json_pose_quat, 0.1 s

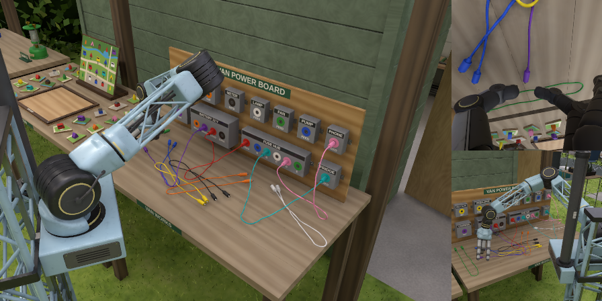R 345 653 59, -12 22 -97, -98 -20 7, 26, tips 0 -26 158, 30 124 157, 0 24 160, -30 125 157. Base. Camera 178 -888 985, 29 79 -54, 94 -34 1
{"arm": {"position": [0.345, 0.653, 0.059], "rotation": [0.047, -0.765, 0.632, 0.115], "gripper": 0.026, "thumb": [0.000, -0.026, 0.158], "index": [0.030, 0.124, 0.157], "middle": [0.000, 0.024, 0.160], "ring": [-0.030, 0.125, 0.157]}, "base": [0.000, 0.000, 0.000]}

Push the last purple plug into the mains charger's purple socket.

{"arm": {"position": [0.344, 0.654, 0.044], "rotation": [0.048, -0.763, 0.634, 0.118]}}
